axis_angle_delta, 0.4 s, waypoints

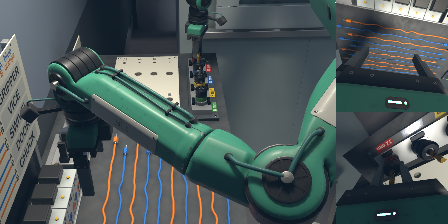R 378 -500 939, 0 0 -100, 33 94 0, 36. L 619 295 1118, 0 0 -100, 0 -100 0, 110. Base. Camera 456 890 1676, 2 -81 -59, -100 -1 -2

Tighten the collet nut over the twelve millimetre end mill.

right position: 0.0 0.0 -0.1; rotation: 0.01 0.00 -1.00 49.2; gripper: 2.5
left position: 0.0 0.1 0.0; rotation: -0.62 -0.78 0.03 0.1
base: 0.0 0.0 0.0
